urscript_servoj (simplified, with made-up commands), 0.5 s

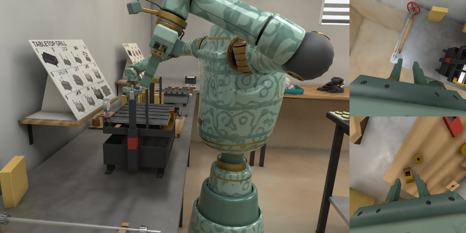R joints 95 73 -124 61 -90 69 -159, 411 -633 75, 1 0 -100, 84 54 1, 38. L joints 77 90 -42 122 132 -118 -115, 397 431 389, 39 2 -92, -10 -99 -7, 28. Torso joints 343. Base. Camera 440 1076 484, -16 -95 -27, -99 16 3
right: servoj([1.6577, 1.2739, -2.1603, 1.0649, -1.5733, 1.2068, -2.7719])
right: rq_move(167)
left: servoj([1.3428, 1.5679, -0.7279, 2.1245, 2.2958, -2.0560, -2.0102])
left: rq_move(189)
set_torso([0.343])
set_base([0.000, 0.000, 0.0000])

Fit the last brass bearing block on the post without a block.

right: servoj([1.5613, 1.2477, -2.1336, 1.0197, -1.4933, 1.1099, -2.7712])
